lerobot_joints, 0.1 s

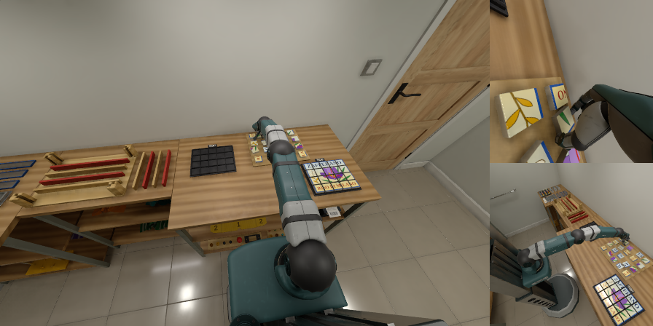R joints 4 81 35 21 -35, 865 -64 27, 16 -36 -92, 92 40 0, 27, tips 15 17 124, 15 74 125, 6 43 72. Torso joints 650. Base. Head -8 51. Camera 16 162 796, 62 -9 -78, -14 -99 0
{"j1.pos": 4.0, "j2.pos": 81.3, "j3.pos": 34.8, "j4.pos": 21.2, "j5.pos": -35.4, "grip.pos": 28, "thumb_x.pos": 15.2, "thumb_y.pos": 17.0, "thumb_z.pos": 124.3, "index_x.pos": 15.2, "index_y.pos": 74.1, "index_z.pos": 125.3, "middle_x.pos": 6.2, "middle_y.pos": 43.2, "middle_z.pos": 72.3, "t1.pos": 649.7, "forward.pos": 0.0, "left.pos": 0.0, "turn_left.pos": 0.0, "pan.pos": -8.1, "tilt.pos": 51.0}

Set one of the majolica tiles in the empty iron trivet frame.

{"j1.pos": 4.7, "j2.pos": 81.8, "j3.pos": 32.8, "j4.pos": 25.1, "j5.pos": -26.0, "grip.pos": 12, "thumb_x.pos": 16.2, "thumb_y.pos": 28.7, "thumb_z.pos": 122.4, "index_x.pos": 16.2, "index_y.pos": 63.3, "index_z.pos": 123.4, "middle_x.pos": 6.2, "middle_y.pos": 43.2, "middle_z.pos": 69.4, "t1.pos": 649.7, "forward.pos": 0.0, "left.pos": 0.0, "turn_left.pos": 0.0, "pan.pos": -8.1, "tilt.pos": 51.0}
